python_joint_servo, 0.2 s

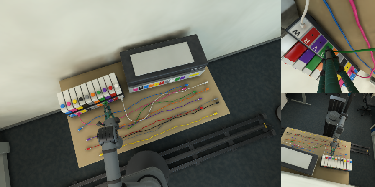R joints -71 80 76 122 21 -98 117, 627 123 68, 90 3 -43, -42 -2 -91, 15. Torso joints 812. Base. Camera 316 -45 1303, 26 -8 -96, -32 -95 -1
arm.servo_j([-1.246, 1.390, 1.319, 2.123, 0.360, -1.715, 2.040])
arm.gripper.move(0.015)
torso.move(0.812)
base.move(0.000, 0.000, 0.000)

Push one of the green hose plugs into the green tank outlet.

arm.servo_j([-1.223, 1.359, 1.315, 2.097, 0.349, -1.676, 2.029])
arm.gripper.move(0.000)
